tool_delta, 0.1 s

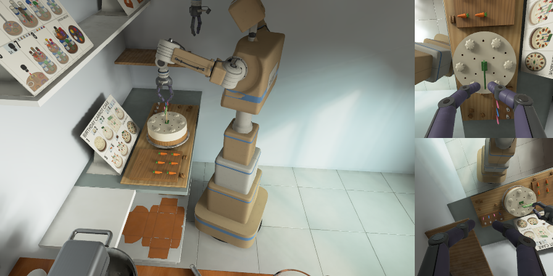R -55 466 1589, 0 100 0, -41 0 -91, 29, tips 0 -23 146, 0 22 147. L -225 773 1329, 0 100 0, -100 0 6, 12, tips 0 15 146, 0 -14 147. Base. Camera 1893, 2 62 78, 100 -3 0

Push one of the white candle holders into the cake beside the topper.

R500500500500500500501i500500500 L500500500500500500499i500500500 B500500502
